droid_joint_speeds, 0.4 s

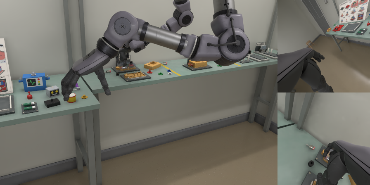R joints -27 16 91 -25 -60 94, 244 -469 73, 0 1 -100, 28 -96 -1, 31, tips 15 12 114, 23 73 110, 5 43 75, -11 40 66, -27 37 59. L joints -10 30 119 21 -69 15, 435 380 272, 0 0 -100, -100 0 0, 96, tips 15 12 123, 26 -105 124, 5 -106 125, -16 -106 122, -40 -102 103. Torso joints 680. Base. Camera 409 1075 587, -16 -90 -41, -99 17 3

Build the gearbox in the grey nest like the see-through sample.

[0.38, 0.12, -0.39, 0.18, 0.07, -0.13, 0.87, 0.003, 0.033, -0.006, -0.001, -0.030, -0.012, 0.000, 0.000, -0.009, 0.000, 0.003, -0.005, 0.000, 0.000, 0.000, 0.00, 0.00, 0.00, 0.00, 0.00, 0.00, 0.00, 0.000, 0.000, 0.000, 0.000, 0.000, 0.000, 0.000, 0.000, 0.000, 0.000, 0.000, 0.000, 0.000, 0.000, 0.000, 0.000, 0.000, 0.000, 0.000]
